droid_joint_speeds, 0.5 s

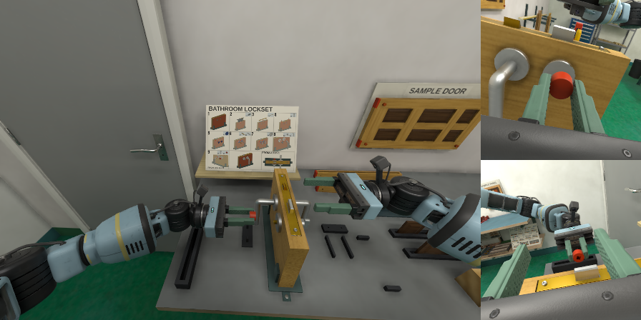R joints 67 62 -60 104 -17 53 -89, 441 -165 1128, 0 100 -1, 100 0 -1, 75. L joints 66 37 -74 94 -22 35 -100, 457 -14 1014, 2 -100 0, -100 -2 1, 25. Torso joints 490. Base. Head 2 35. Camera 138 3 1431, 82 3 -57, 3 -100 0

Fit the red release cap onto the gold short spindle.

[0.00, 0.00, 0.00, 0.00, 0.00, 0.00, 0.00, 0.32, -0.19, -0.24, 0.14, -0.20, -0.27, 0.03, -0.62, 0.99, 0.000, 0.000, 0.000, 0.000, 0.00, 0.00]
